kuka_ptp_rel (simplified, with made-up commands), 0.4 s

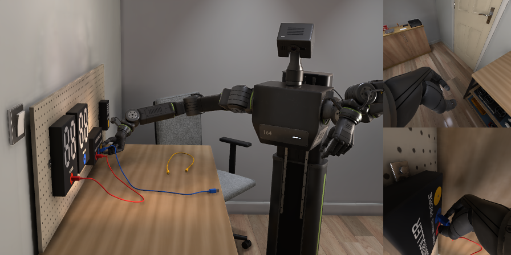R joints 120 118 -124 74 122 -45 122, 349 -710 102, 100 -3 -4, -4 4 -100, 9, tips 13 24 104, 13 54 105, 6 37 62, -8 34 55, -18 33 50. L joints -3 113 17 133 98 -54 91, 419 233 281, 1 -55 -84, -87 -41 26, 13, tips 12 -21 104, 13 -57 105, 6 -36 62, -8 -34 55, -18 -32 50. Torso joints 679. Base. Camera 1671 558 654, -82 -52 -24, -54 84 3

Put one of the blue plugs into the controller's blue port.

R: GRIP(8.2)
R: SET_index({index_x 1.0, index_y 0.3, index_z -0.8})
L: GRIP(12.7)
